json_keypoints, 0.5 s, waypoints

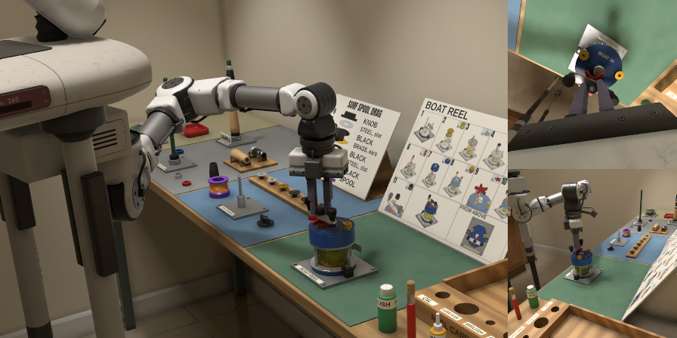R 618 -168 148, 0 1 -100, 49 -87 0, 18. Camera -443 -1269 744, 60 74 -31, 76 -65 -8
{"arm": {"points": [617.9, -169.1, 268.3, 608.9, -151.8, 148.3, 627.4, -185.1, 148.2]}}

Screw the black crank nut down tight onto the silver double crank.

{"arm": {"points": [617.3, -168.8, 268.2, 622.5, -160.0, 148.2, 610.7, -176.2, 148.2]}}
